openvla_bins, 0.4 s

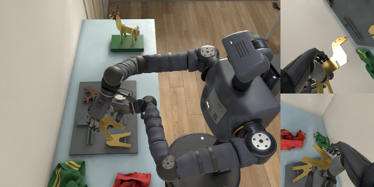R -147 117 1010, 3 54 84, -64 66 -40, 71, tips 15 3 124, 21 90 125, 4 90 125, -12 88 122, -27 88 109. L -165 131 1074, -64 66 -38, 76 50 -41, 44, tips 15 -16 124, 20 -76 126, 4 -75 125, -12 -75 122, -28 -71 109. Base. Camera 1153, 0 -59 -81

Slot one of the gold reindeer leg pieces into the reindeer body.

93 90 124 127 116 112 206 128 128 128 128 128 128 128 128 128 128 128 128 128 129 127 128 128 128 128 128 128 79 129 128 129 128 128 128 128 128 128 128 128 128 128 129 128 128 128 128
